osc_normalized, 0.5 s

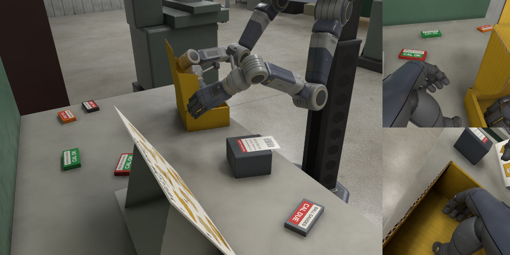R 507 95 818, -7 1 -100, -5 100 1, 51, tips 13 14 125, 21 80 125, 4 81 125, -12 80 122, -28 83 109. L 568 239 933, 6 -64 -76, -100 -9 0, 59, tips 15 -10 124, 21 -84 125, 4 -84 125, -13 -85 122, -27 -87 109. Base. Camera 837 1224 1380, -20 -87 -46, -97 25 -6

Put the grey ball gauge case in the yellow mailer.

[0.026, -0.030, 0.063, -0.030, -0.096, -0.492, -0.18, 0.014, -0.021, 0.000, 0.000, 0.007, 0.000, 0.008, -0.004, -0.001, 0.000, 0.012, 0.000, 0.005, 0.020, 0.000, -0.003, 0.001, 0.002, 0.000, 0.000, 0.000, -0.24, 0.000, 0.000, 0.000, 0.000, 0.000, 0.000, 0.000, 0.000, 0.000, 0.000, 0.000, 0.000, 0.000, 0.000, 0.000, 0.000, 0.000, 0.000]
